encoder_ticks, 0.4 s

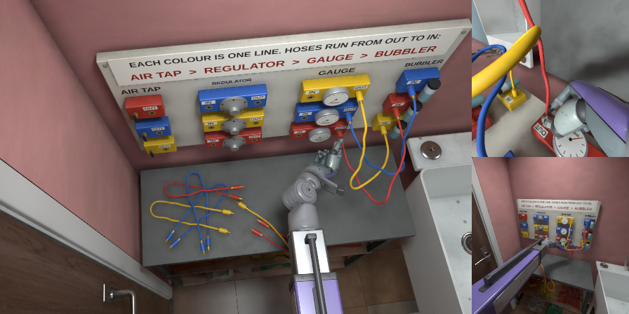R joints 10 83 82 120 42 53, 737 -270 236, 77 -62 18, -5 -33 -94, 0, tips 16 40 122, 17 57 121, 7 33 76, -8 28 66, -17 31 57. Torso joints 686. Base. Camera 328 128 1277, 38 -9 -92, -24 -97 0
2164,2994,82,3415,2527,2651,0,16,40,122,17,57,121,7,33,76,-8,28,66,-17,31,57,686,0,0,2048

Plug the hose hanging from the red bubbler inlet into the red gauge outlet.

2162,3001,94,3420,2527,2642,0,19,65,109,21,32,110,7,32,70,-8,29,62,-17,31,57,687,0,0,2048
